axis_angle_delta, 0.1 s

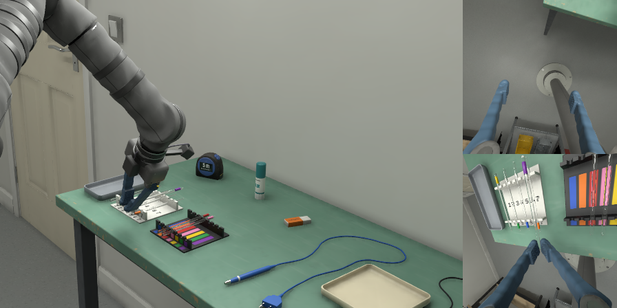R 542 -251 65, 24 42 -87, -45 -75 -48, 3. L 412 94 236, 0 0 -100, -46 -89 0, 124. Camera -591 -813 645, 90 26 -34, 29 -96 3

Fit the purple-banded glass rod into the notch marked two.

right position: 2.9 5.6 -0.5; rotation: 0.84 -0.54 0.00 12.5; gripper: 0.0
left position: 0.0 0.0 0.0
